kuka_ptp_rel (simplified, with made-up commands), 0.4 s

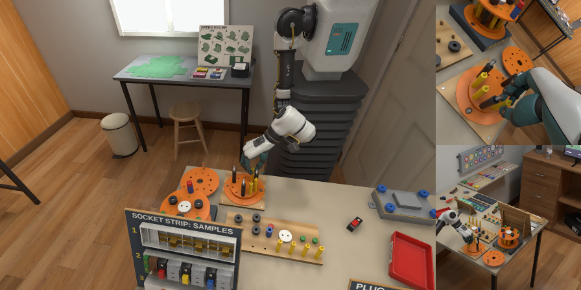R joints 8 -5 106 -42 -102 67, 392 -310 84, 0 0 -100, 18 -98 0, 6, tips 15 36 124, 24 58 125, 6 58 125, -10 42 56, -22 41 51. Torso joints 387. Base. Camera 954 -385 685, -76 -7 -65, -6 100 -4

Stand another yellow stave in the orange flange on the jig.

PTP_REL {A1 0.26, A2 0.04, A3 -0.01, A4 0.01, A5 -0.20, A6 -0.14}
GRIP(12.4)
SET_thumb({thumb_x -0.1, thumb_y -1.6, thumb_z 0.3})
SET_index({index_x -0.1, index_y 1.4, index_z 0.1})
SET_middle({middle_x 0.0, middle_y 1.4, middle_z 0.1})
SET_ring({ring_x 0.1, ring_y -1.2, ring_z 4.1})
SET_little({little_x -0.5, little_y -0.6, little_z 2.8})
